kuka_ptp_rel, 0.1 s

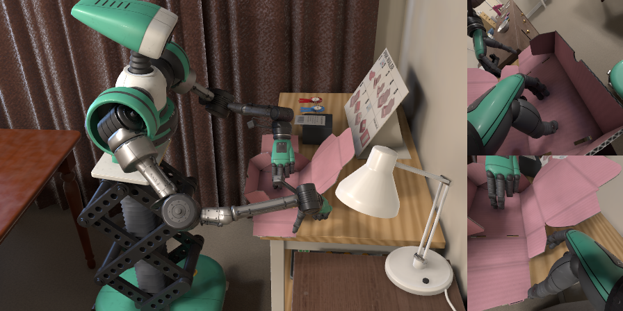R joints 49 33 -29 71 83 -82 -41, 550 -183 832, -25 19 -95, 51 86 4, 89, tips 15 -5 125, 23 99 125, 6 99 125, -10 41 66, -21 40 59. L joints 42 30 -43 100 70 -77 -43, 454 40 818, 0 0 -100, -6 100 0, 50, tips 15 -14 125, 24 -80 126, 6 -80 125, -10 -40 66, -21 -39 60. Torso joints 236. Base. Camera 560 -1391 1798, -15 84 -52, 99 14 -5

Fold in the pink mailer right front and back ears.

R: PTP_REL {A1 -2.78, A2 2.25, A3 1.02, A4 5.65, A5 -0.08, A6 0.78, A7 1.93}
R: GRIP(89.3)
L: GRIP(47.5)
